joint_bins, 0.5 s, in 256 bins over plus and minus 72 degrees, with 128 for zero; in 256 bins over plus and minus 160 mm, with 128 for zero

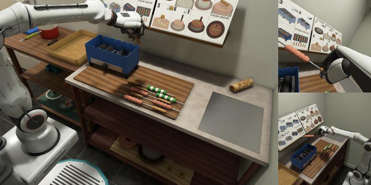R joints 14 -9 110 -40 27 45, 657 -171 1198, 43 -6 -90, 71 -60 38, 10, tips 21 51 176, 33 83 178, 8 82 177, -15 60 80, -31 59 72. Torso joints 470. Base. Camera -221 -645 1678, 67 33 -66, 47 -88 3

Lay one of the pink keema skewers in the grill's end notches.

94 119 140 82 168 185 0 128 128 128 128 128 128 128 128 128 128 128 128 128 128 128 128 128 128 128
